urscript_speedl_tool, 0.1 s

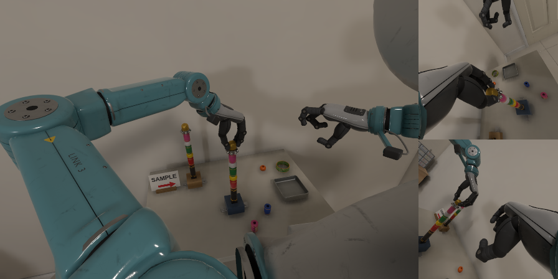R 247 323 487, -47 79 40, -61 -62 50, 30, tips 16 16 107, 16 78 107, 6 44 74. L 36 349 504, 0 100 -1, -81 -1 -58, 17, tips 15 -30 125, 24 -62 125, 5 -63 125. Base. Camera 635, -5 55 84, 100 9 0

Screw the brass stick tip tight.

speedl(in_tool([0.000, 0.000, 0.000, 0.00, 0.00, 0.00]), a=5) # right
rq_move(175) # right
set_thumb([0.000, 0.000, 0.000]) # right
set_index([0.000, 0.000, 0.000]) # right
set_middle([0.000, 0.000, 0.000]) # right
speedl(in_tool([0.000, 0.000, 0.000, 0.06, 0.02, 1.83]), a=5) # left
rq_move(250) # left
set_thumb([0.000, -0.020, -0.010]) # left
set_index([-0.009, 0.010, -0.001]) # left
set_middle([0.000, 0.010, 0.000]) # left
set_base([0.000, 0.000, 0.00])
